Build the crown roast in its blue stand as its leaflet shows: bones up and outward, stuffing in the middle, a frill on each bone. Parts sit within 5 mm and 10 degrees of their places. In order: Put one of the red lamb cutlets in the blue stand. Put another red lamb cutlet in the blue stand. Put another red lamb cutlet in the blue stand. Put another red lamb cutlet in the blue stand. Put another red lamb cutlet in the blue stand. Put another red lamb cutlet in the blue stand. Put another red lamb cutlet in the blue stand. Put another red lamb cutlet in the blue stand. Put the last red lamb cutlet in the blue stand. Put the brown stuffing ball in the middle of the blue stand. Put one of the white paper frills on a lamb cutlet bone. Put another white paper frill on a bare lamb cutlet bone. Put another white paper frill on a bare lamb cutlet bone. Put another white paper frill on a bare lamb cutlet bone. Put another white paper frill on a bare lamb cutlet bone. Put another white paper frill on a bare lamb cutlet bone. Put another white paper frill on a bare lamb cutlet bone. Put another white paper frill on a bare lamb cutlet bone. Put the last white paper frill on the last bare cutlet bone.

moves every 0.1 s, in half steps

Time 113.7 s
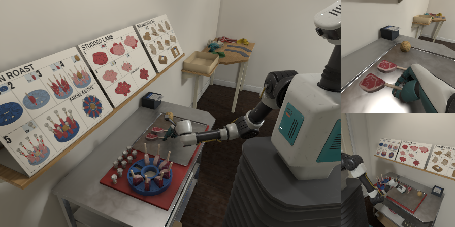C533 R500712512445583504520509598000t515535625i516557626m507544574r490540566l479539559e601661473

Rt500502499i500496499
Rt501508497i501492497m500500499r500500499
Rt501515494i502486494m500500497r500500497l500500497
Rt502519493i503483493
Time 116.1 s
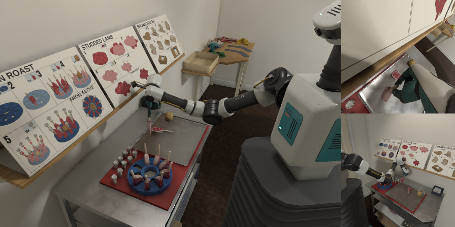C533 R478668507492596475503526597000t515536624i516555625m507544567r490542560l478540554e557642475

R467494407496432476500
R452506397500432486500t501507498
R442514395504436498500
R437518392506440506500
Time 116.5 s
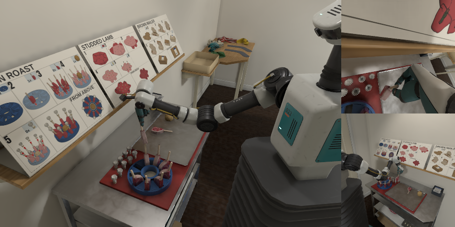C533 R468670487512596476461526588000t516537624i516556625m507544567r490542560l478540554e548641460

R436516389507446512500
R442510384503446509500
R459500380500444500500
R475494377498438492500
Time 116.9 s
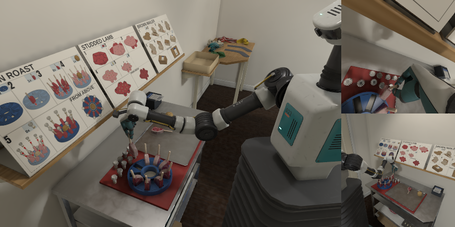C533 R457673463518597484429524566000t516537624i516556625m507544567r490542560l478540554e544641445

R490492379500434488500
R502492394499438490500
R510494416499448494500
R510494444498462499500
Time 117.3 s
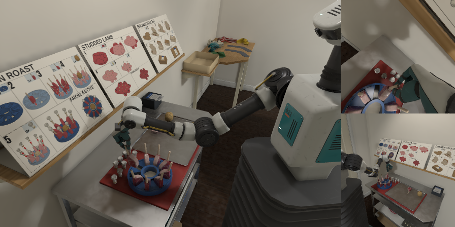C533 R457672443528596494410529532000t516537624i516556625m507544567r490542560l478540554e542639434

R507496467500476500500
R504496483500490500500
R503496492
hold
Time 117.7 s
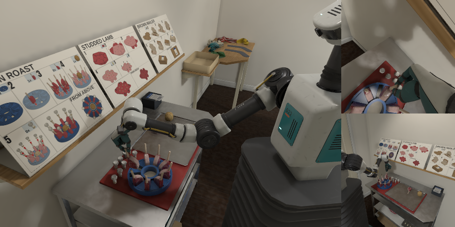C533 R458672440529596496408529525000t516537624i516556625m507544567r490542560l478540554e543640431

R503496499500500500500
R503496499
R503498499498498499500
R502506494494486498500
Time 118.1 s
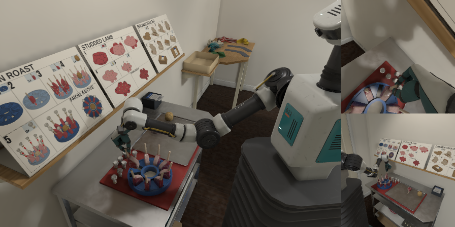C533 R458672440529596495408529525000t516537624i516556625m507544567r490542560l478540554e543640431

R501514491488472497500
R501522491483466496500
R499526490483464496500t500506498
R501528491485468497500
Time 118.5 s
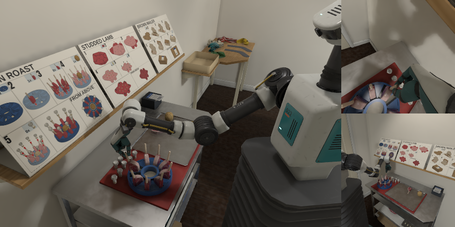C533 R458677439533594493406533501000t516537624i516556625m507544567r490542560l478540554e542639435

R501526491489474498500
R502514494493486500500
hold
hold
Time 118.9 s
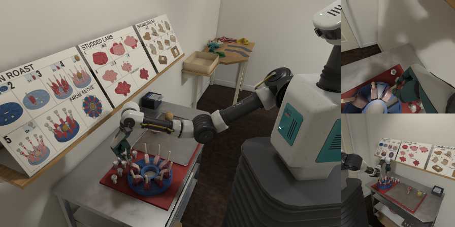C533 R457681438535593492407534487000t515537624i516556625m507544567r490542560l478540554e542638437

hold
hold
R500498500501504498500
R500502500502506497500
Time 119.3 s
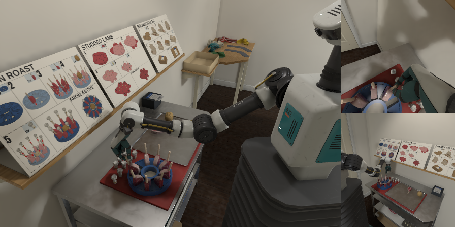C533 R457681438535593491407534489000t515537624i516556625m507544567r490542560l478540554e541638437

R501512498
R503526499501502498500
R503528502
R501522506
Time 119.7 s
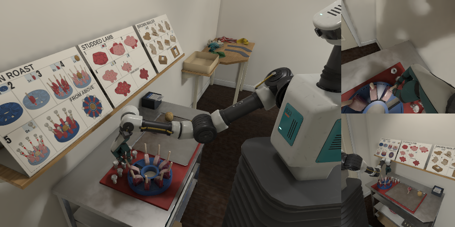C533 R457686438536593491407535491000t515537624i516556625m507544567r490542560l478540554e541638437

R503514507
R502508504
hold
R503498499
hold
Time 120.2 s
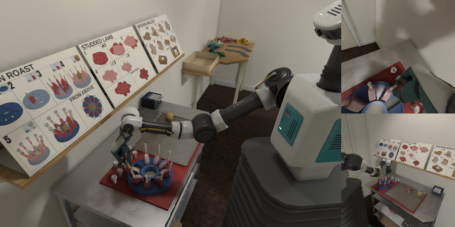C533 R457688439536593491407535491000t515537624i516556625m507544567r490542560l478540554e541638438

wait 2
Rt500503499i501497499
Rt500501500i500501500
Rt500498500i500502500
Rt500496500i499504500
Rt500489500i499511500m500500502r500500502l500500501
Rt500489500i499512500l500500502
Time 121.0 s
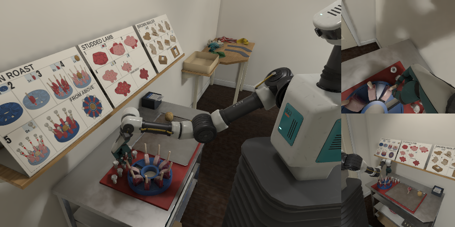C533 R457689440536593491407535491006t515531624i516560625m507544568r490542560l478540554e541638438

Rt500493500m500501503r500500503l500500503
Rm500500502l500500502
Rm499500502r500500502l500500502
Rm499500502r500500502
Rm500500502
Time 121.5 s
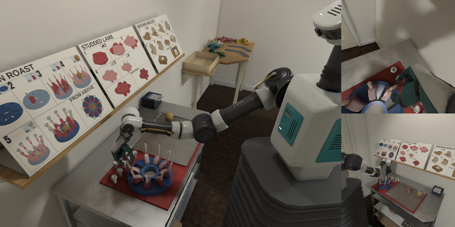C533 R457689439536593491407535491017t515524624i515570625m506544572r490541565l478540558e541638438

Rm500500502r500499501
R499482497r500499501l501499501
R492458497m500500502
R494442506500506500500
R506444523502518501500r500500501
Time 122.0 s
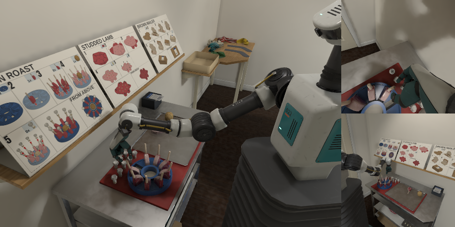C533 R456682440536593491407535492017t515524624i515570625m506544574r490540565l479539559e540636438

R527462554504534505500
R549480582507550507500
R563498601506560509500
R569506607505566510500
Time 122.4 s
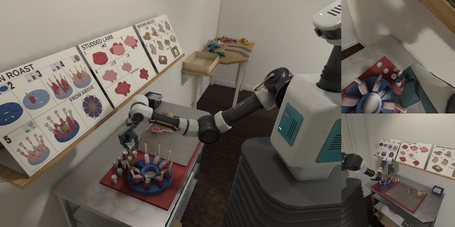C533 R464678455527595484408530524017t515524624i515570625m506544574r490540566l479539559e550646447

R569512607505566510500
R568516604506566513500
R567520603505566515500
R565522602502566518500
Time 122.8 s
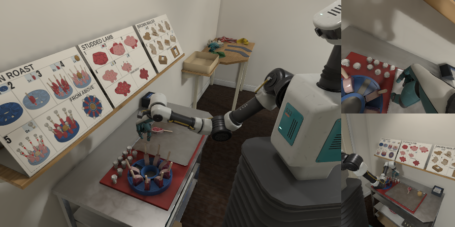C533 R477682476508597478426521564017t515524624i515570625m506544574r490540566l479539559e567655463

R564524604503566521500
R565526605502564523500
R565528605501564524500
R563528601500562526500
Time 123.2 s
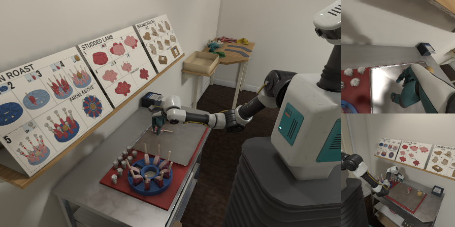C533 R489688498483597481460511591017t515524624i515570625m506544574r490540566l479539559e587655480

R564530599500562529500
R564532599499560531500
R562536595498556532500
R556542589498552532500
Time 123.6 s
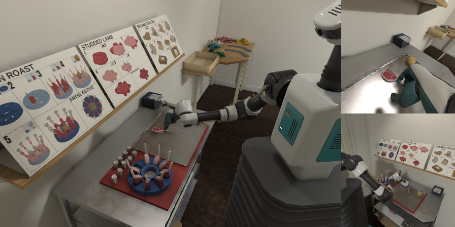C533 R501695519458590493499507600017t515524624i515570625m506544574r490540566l479539559e603648493

R545548570499540528500
R527552539499524516500
R510544514500512507500
R502522501
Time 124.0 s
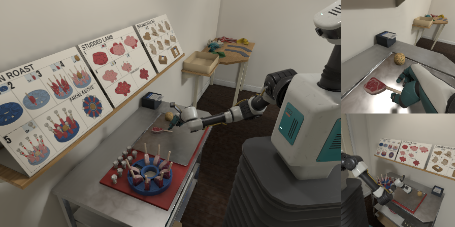C533 R507705530445584502518509598017t515524624i515570625m506544574r490540566l479539559e608649493

hold
hold
R499516497t500505500i500495500
R498532496
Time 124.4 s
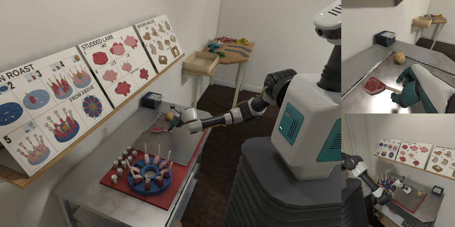C533 R507707530445584503518509598016t515525624i515569625m506544574r490540566l479539559e608650491

R498532496t500505500i500495500
R499518497t500505500i500495500
R501508498t500504500i500495500
R501502498t500504500i501495500
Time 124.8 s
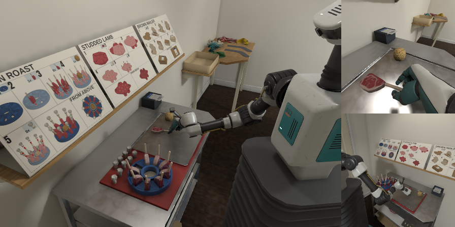C533 R507712530445584502518509598006t515532625i515562625m506544574r490540566l479539559e606653488

Rt500505500i501495500
Ri501495500
Rt500505500i500495500
Rt500501500i500498500
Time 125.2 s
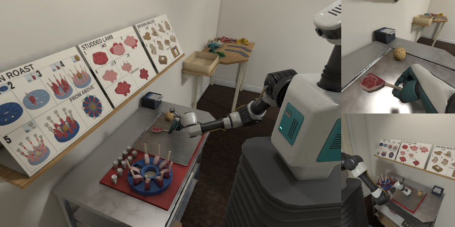C533 R507712530445584503518509598000t515535625i516558626m506544575r490540566l479539559e606653488

Rt501507497i501493497m500500499r500500499
Rt501514495i502487495m500500497r500500497l500500497
Rt501515494i502486494
Rt500509497i501492497m500500497r500500497l501500497
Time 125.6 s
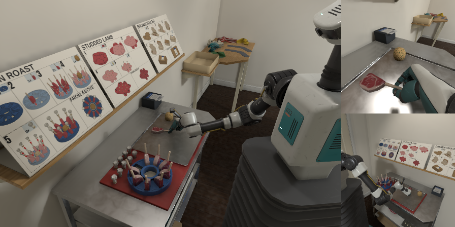C533 R507712530445584503518509598000t515537624i516556625m506544572r490540563l479539557e606653488

Rt500507498i501494498m500500497r500500497l501501498
R498492499497500501500t500505499i501495499m500500497l500501498
R497482501493500500500t500504499i501496499m500500497r500500497l500500498
R492462505486502503500t500503499m500500497r499501498l500500499
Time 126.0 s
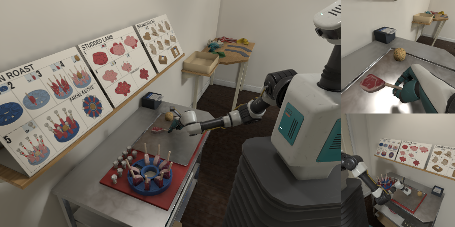C533 R507710530445583500519513597000t515537624i516557626m506544568r490540560l479540554e607651489

R482438510481504504500
R464422515481508504500m500499500
R444416521484514502500i500497499m500500501r500500501l500500501
R425424527493518500500
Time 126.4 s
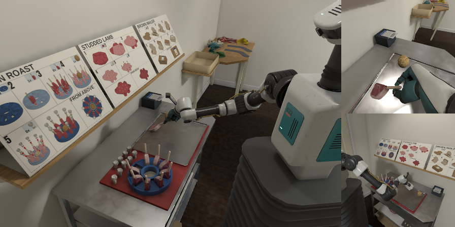C533 R500697533442581494524524594000t515536624i516557626m507544568r490541560l479540554e601643498

R415440531503518499500
R423440524508514498500
R446420513507508497500
R472410499500500486500
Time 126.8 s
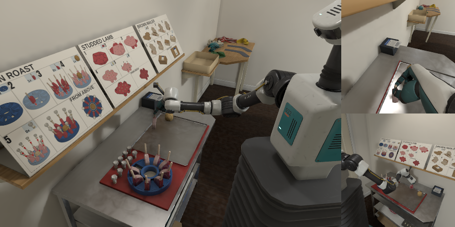C533 R485681539444583501534521592000t514536624i516557626m507544568r490541561l478540555e583644492

R494418480485488464500
R503432454476474449500
R505440434477460444500t502504499i501496499
R496452411481452449500
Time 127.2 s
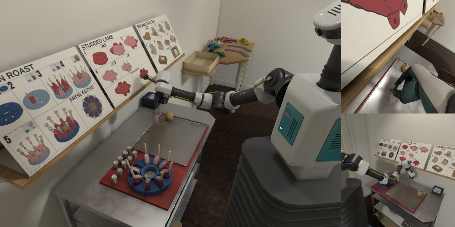C533 R486669529476595480522525594000t515536624i516557626m507544568r490541561l478540555e569638490

R481462390487446458500
R465476377491446470500
R452490376495452482500t501506499i500495498r500501499
R441500378500460493500m500500499
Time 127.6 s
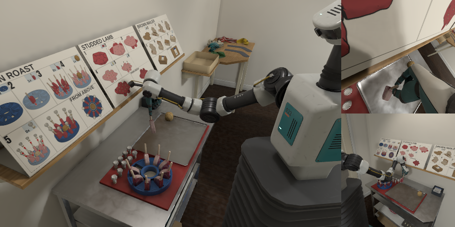C533 R478665504503596471493529596000t516536625i516557625m507544568r490541560l478540555e554639475

R434506381503468499500l501500499
R435510384503474507500
R436512386502478511500
R448514382501474510500
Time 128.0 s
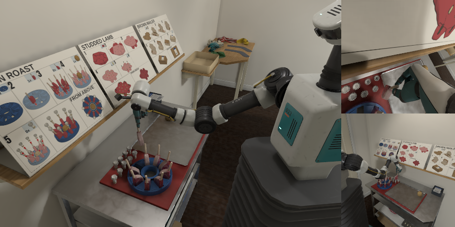C533 R464668481504597474474526593000t516536625i516557625m507544567r490542560l479540554e545640455

R467510378499466502500
R489508385499458494500
R506506403498458492500
R514506435501466491500
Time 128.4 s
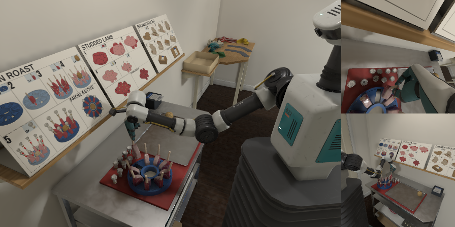C533 R462670461514596476453528584000t516536625i516557625m507544567r490542560l479540554e544641441

R513504465502478494500
R508500484501488496500
hold
R502496497
